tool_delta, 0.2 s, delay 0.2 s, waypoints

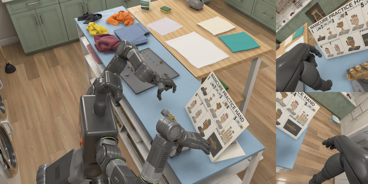R 166 974 683, 0 100 0, 97 0 24, 96, tips 15 -12 123, 21 106 124, 4 106 125, -13 107 122, -28 104 102. L 96 997 1048, 7 100 1, -85 6 -53, 48, tips 15 -4 123, 15 -90 125, 6 -44 74, -10 -40 66, -22 -39 59. Base. Camera 1296, -4 68 73, 100 5 0

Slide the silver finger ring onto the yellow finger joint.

R500501500501500500500 L447490516501504492486t501489484i500511484m500500499r500500500l500500500 B500500500
